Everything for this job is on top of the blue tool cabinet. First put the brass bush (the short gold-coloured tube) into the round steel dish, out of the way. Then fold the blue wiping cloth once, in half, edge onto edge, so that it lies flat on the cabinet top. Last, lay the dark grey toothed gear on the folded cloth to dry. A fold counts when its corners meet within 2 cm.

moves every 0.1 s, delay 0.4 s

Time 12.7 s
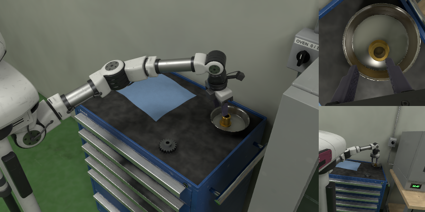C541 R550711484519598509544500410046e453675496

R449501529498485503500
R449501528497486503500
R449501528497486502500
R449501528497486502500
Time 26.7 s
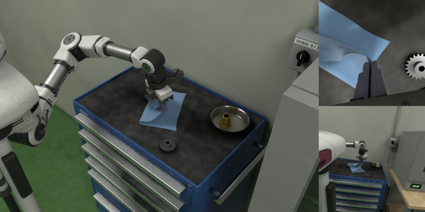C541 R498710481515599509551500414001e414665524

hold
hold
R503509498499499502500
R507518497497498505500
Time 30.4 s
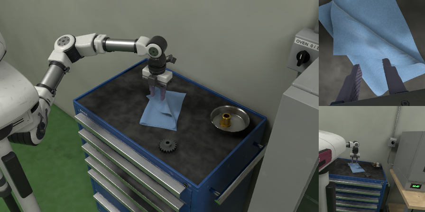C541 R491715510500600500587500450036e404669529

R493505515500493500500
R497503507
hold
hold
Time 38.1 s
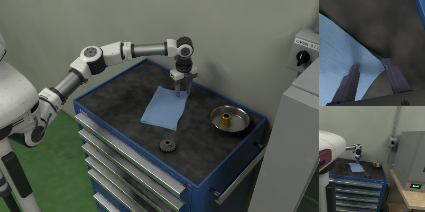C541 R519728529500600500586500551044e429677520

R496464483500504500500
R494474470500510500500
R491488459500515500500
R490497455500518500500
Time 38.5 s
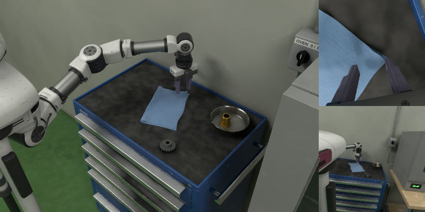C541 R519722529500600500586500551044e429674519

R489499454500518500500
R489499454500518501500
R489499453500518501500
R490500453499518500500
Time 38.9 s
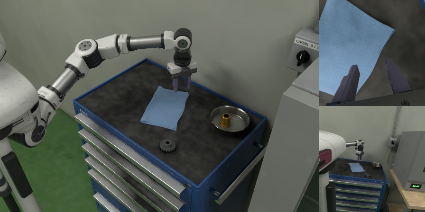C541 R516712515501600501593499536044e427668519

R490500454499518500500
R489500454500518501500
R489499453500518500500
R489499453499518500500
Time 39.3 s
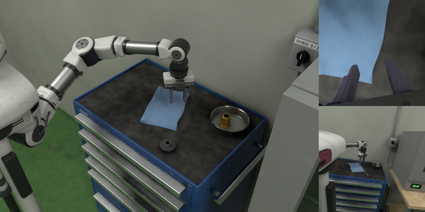C541 R511712495500600501600500509044e425666519

R490500454499518500500
R490500456500517501500
R491500459500516500500
R493500468500513500500
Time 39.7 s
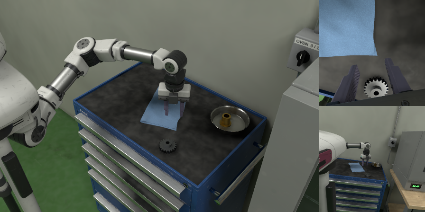C541 R506712475501600501598500483044e426666518

R495500479500509500500
R497500489
hold
R500500500
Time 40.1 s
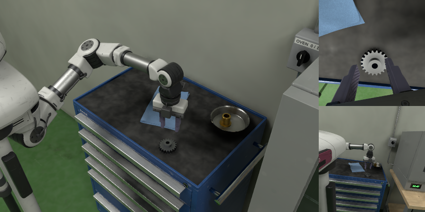C541 R502712457501600500591500459044e431665514

hold
hold
hold
R500510500500500500511
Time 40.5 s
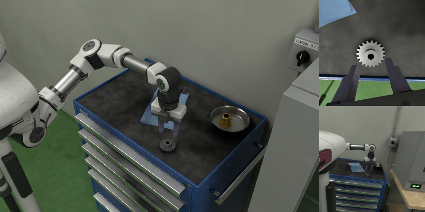C541 R501712453500600501589500454044e434665512

R499521500
R499528501
R499528501
R499523500
R499515500
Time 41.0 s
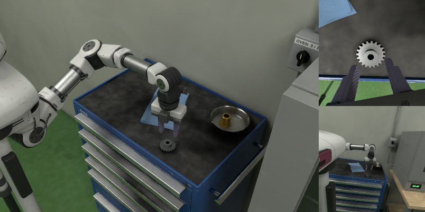C541 R501713453500600500589500454044e434666512

R499508500
hold
hold
hold
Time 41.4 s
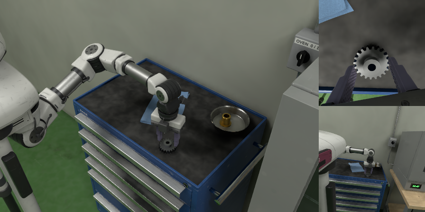C541 R501724453500600500589500454055e434671514

R500500500500500500460
R500500500500500500460
R500500500500500500460
hold
R500500500500500500460
R500500500500500500470
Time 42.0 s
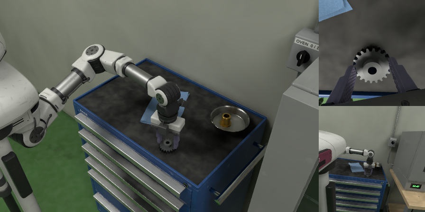C541 R500726453500600500589500454055e434672515

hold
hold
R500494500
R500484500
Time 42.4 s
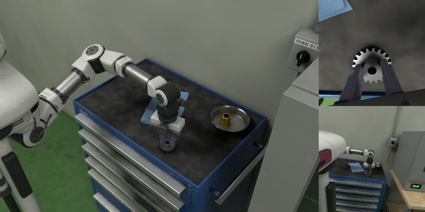C541 R500726453500600500589500454029e434672515

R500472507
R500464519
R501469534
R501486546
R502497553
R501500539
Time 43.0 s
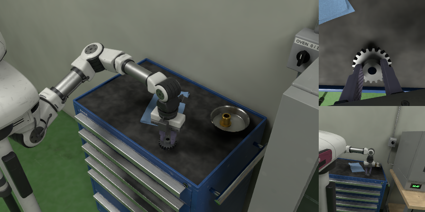C541 R501721454500600500589500454030e433669514

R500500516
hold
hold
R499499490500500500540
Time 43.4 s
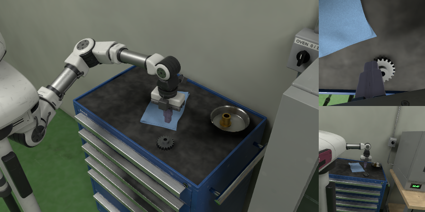C541 R501712472500600500589500454000e425668519

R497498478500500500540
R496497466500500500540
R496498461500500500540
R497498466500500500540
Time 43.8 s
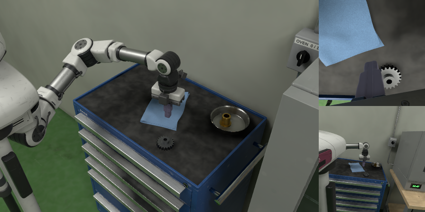C541 R501712476500600500589500454000e424668521

R497498475500500501531
R498499487
R500500496
hold
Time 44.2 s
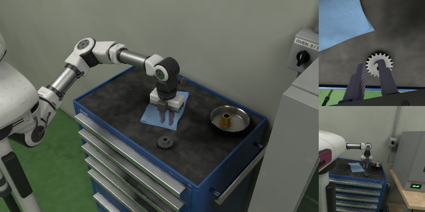C541 R500711464500600500589500454029e428666517

hold
R499511500
R499522500
R499529500
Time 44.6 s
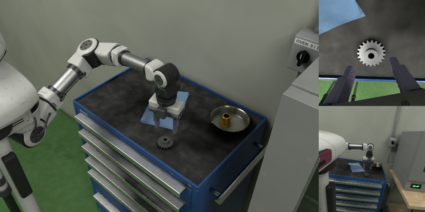C541 R499711457500600501589501454060e431665514

R499530500
R499525500
R499517501
R500508500
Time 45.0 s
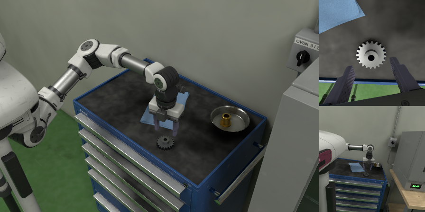C541 R499715457500600500589501454060e431667515

R500503500
hold
hold
R500500500500500500460
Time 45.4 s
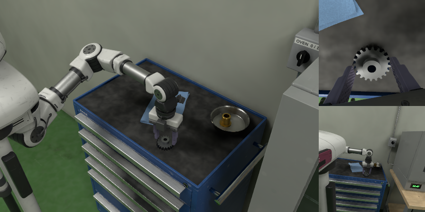C541 R498726457499600500589501454060e431672517

R500500500500500500460
R500500500500500500460
hold
R500499500500500500460
R500499500500500500463
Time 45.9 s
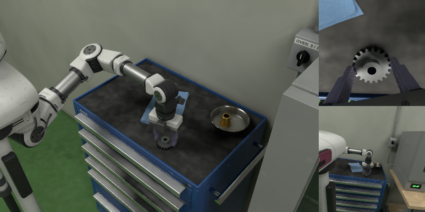C541 R498727457500600500589500454060e431672517

hold
hold
R500498500
R500489500
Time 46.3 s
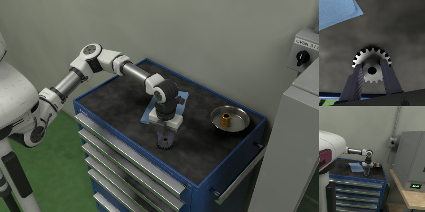C541 R498727457499600500589501454029e431672517

R500478502
R500469511
R501465522
R502475537
R503488547
R504496552
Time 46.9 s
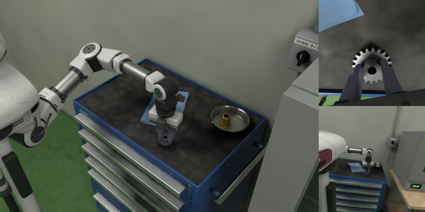C541 R499722457500600500589501454029e431670517

R504497552
R504498552
R504499552
R503505548
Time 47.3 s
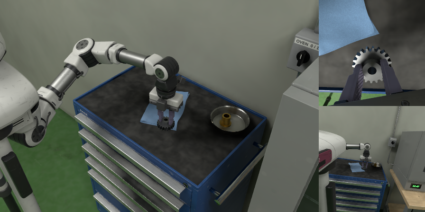C541 R499712471500600500589500454029e424668520

R503511543
R502514530
R501513517
R501508507
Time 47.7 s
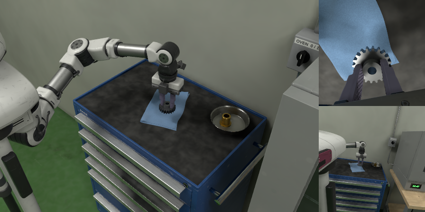C541 R501712494499600500589500454029e418670524

hold
hold
hold
hold
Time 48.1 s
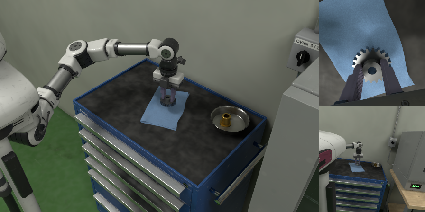C541 R502717507499600500589500454029e415674527

hold
R499498499
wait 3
R500506500
R500512500
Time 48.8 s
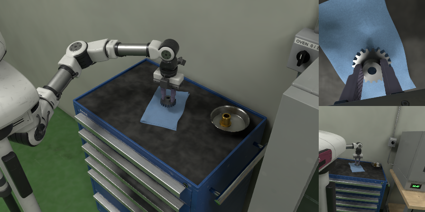C541 R502718508500600500589500454029e415675527

R500513500
R500511500
R500508499
R500506500
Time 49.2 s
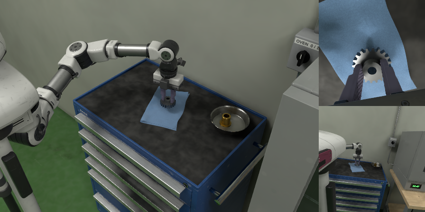C541 R502719508500600500589500454029e415675527

R500503500
hold
R500499500
hold
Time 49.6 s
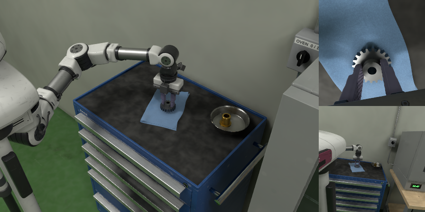C541 R502725507500600500589500454029e415678528

hold
hold
R499500500500500500540
hold
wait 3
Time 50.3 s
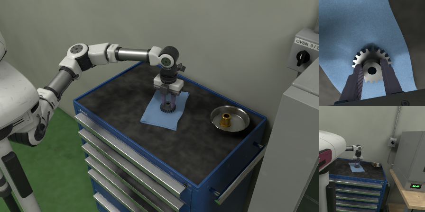C541 R502726508500600500589500454029e415678528

hold
hold
hold
R500495500
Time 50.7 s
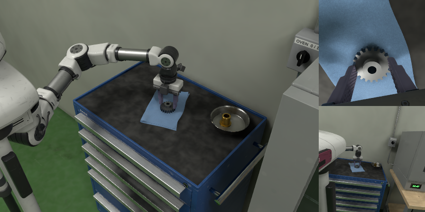C541 R502726507500600500589500454053e415678528

R500484500
R498470498
R492458495
R484452492
R475453488
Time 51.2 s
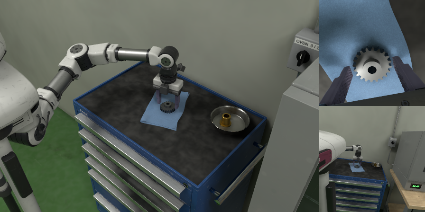C541 R502725508500600500589500454069e415678528

R469458484
R467461483
R470467485500501500500
R477476488
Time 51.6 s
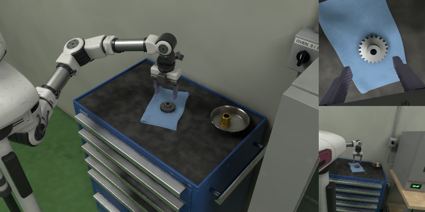C541 R499709506500600500589500454069e413670527

R486485493
R494494497
hold
R500500500
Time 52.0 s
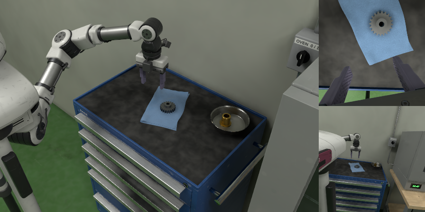C541 R486692499500600501589500454069e404662526

hold
hold
hold
R501500501
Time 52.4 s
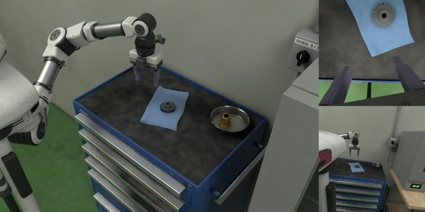C541 R482688497500600500589500454069e401660526

hold
hold
hold
hold
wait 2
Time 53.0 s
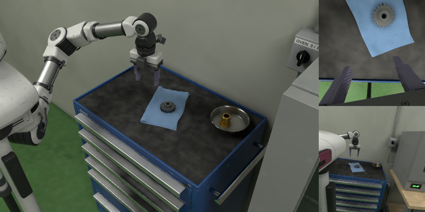C541 R482688498500600500589500454069e402660526

hold
hold
hold
hold
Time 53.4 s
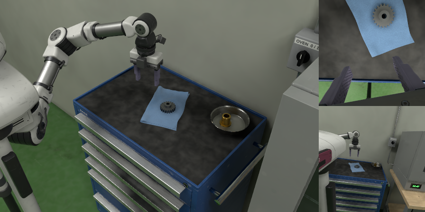C541 R482688498500600500589500454069e402660526

hold
hold
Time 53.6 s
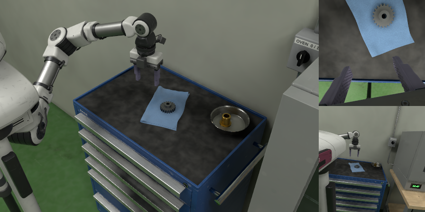C541 R482688498500600500589500454069e402660526

hold
hold
hold
hold
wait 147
done
